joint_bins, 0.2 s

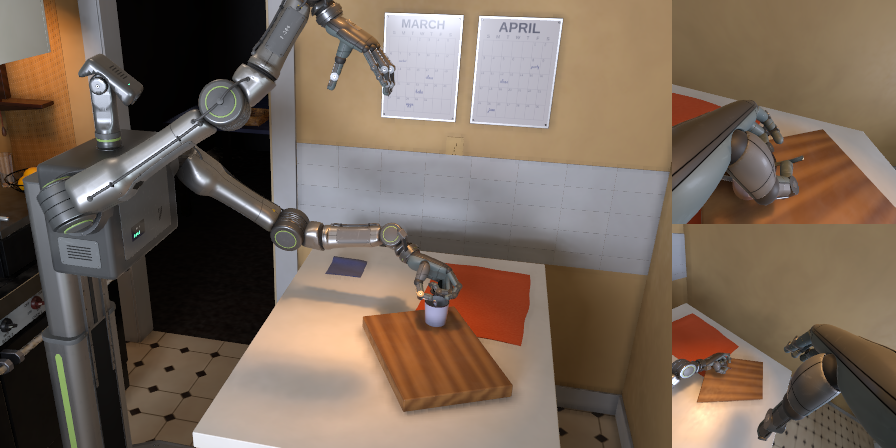R joints 123 6 32 13 -113 28, 708 57 1666, 0 0 -100, 100 0 0, 114, tips 18 -13 147, 25 124 148, 5 125 149, -15 125 145, -33 123 122. L joints 50 16 50 51 -46 25, 925 174 1049, 21 -76 -61, -97 -26 0, 18, tips 20 -31 128, 20 -81 130, 8 -52 88, -12 -49 75, -25 -47 70. Torso joints 869. Camera 1033 -1508 1992, -22 89 -39, 97 24 1

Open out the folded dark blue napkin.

128 128 128 128 128 128 255 128 128 128 128 128 128 128 128 128 128 128 128 128 128 128 127 133 139 126 120 136 44 128 129 128 128 128 127 128 128 128 128 128 129 128 128 129 128
